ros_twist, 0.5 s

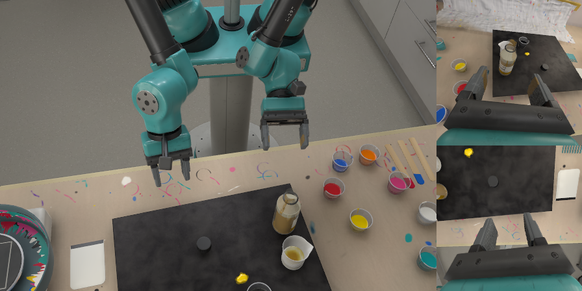R 659 -209 199, 38 3 -93, 21 -98 5, 52. L 599 51 201, 92 -4 -39, -5 -100 0, 76. Camera 1159 -149 957, -60 5 -80, 9 100 0

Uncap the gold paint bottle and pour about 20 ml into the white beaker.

right_twist: {linear: {x: 0.000, y: 0.000, z: 0.000}, angular: {x: 0.00, y: 0.00, z: 0.00}}
right_gripper: {position: 0.052}
left_twist: {linear: {x: -0.043, y: 0.000, z: 0.033}, angular: {x: 0.00, y: 0.15, z: 0.00}}
left_gripper: {position: 0.076}
